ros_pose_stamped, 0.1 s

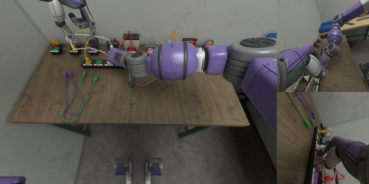R 567 96 50, 66 -3 -75, 29 93 21, 4, tips 10 36 122, 15 65 125, 7 45 62, -10 43 56. L 451 159 264, -23 -11 -97, -42 91 0, 15, tips 15 -26 124, 15 -68 125, 6 -43 74, -10 -40 66. Base. Head 0 62. Camera 155 0 483, 47 0 -88, 0 -100 0
right_pose: {position: {x: 0.5674, y: 0.0955, z: 0.0499}, orientation: {x: 0.174, y: 0.919, z: 0.049, w: 0.350}}
right_gripper: {position: 0.0036}
right_thumb: {thumb_x: 0.0103, thumb_y: 0.0365, thumb_z: 0.1216}
right_index: {index_x: 0.0151, index_y: 0.0653, index_z: 0.1250}
right_middle: {middle_x: 0.0067, middle_y: 0.0448, middle_z: 0.0622}
right_ring: {ring_x: -0.0099, ring_y: 0.0429, ring_z: 0.0557}
left_pose: {position: {x: 0.4510, y: 0.1585, z: 0.2637}, orientation: {x: 0.212, y: -0.969, z: 0.027, w: 0.126}}
left_gripper: {position: 0.0145}
left_thumb: {thumb_x: 0.0155, thumb_y: -0.0261, thumb_z: 0.1240}
left_index: {index_x: 0.0149, index_y: -0.0679, index_z: 0.1250}
left_middle: {middle_x: 0.0062, middle_y: -0.0433, middle_z: 0.0738}
left_ring: {ring_x: -0.0101, ring_y: -0.0404, ring_z: 0.0663}
base: {forward: 0.0000, left: 0.0000, turn_left: 0.000}
head: {pan: 0.001, tilt: 1.080}

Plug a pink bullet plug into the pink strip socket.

right_pose: {position: {x: 0.5668, y: 0.0946, z: 0.0574}, orientation: {x: 0.174, y: 0.919, z: 0.049, w: 0.350}}
right_gripper: {position: 0.0104}
right_thumb: {thumb_x: 0.0123, thumb_y: 0.0306, thumb_z: 0.1226}
right_index: {index_x: 0.0147, index_y: 0.0698, index_z: 0.1250}
right_middle: {middle_x: 0.0067, middle_y: 0.0443, middle_z: 0.0657}
right_ring: {ring_x: -0.0099, ring_y: 0.0424, ring_z: 0.0587}
left_pose: {position: {x: 0.4510, y: 0.1586, z: 0.2634}, orientation: {x: 0.212, y: -0.969, z: 0.027, w: 0.127}}
left_thumb: {thumb_x: 0.0152, thumb_y: -0.0256, thumb_z: 0.1244}
left_index: {index_x: 0.0147, index_y: -0.0677, index_z: 0.1250}
left_middle: {middle_x: 0.0058, middle_y: -0.0437, middle_z: 0.0738}
left_ring: {ring_x: -0.0101, ring_y: -0.0407, ring_z: 0.0655}
base: {forward: -0.0001, left: 0.0000, turn_left: 0.000}
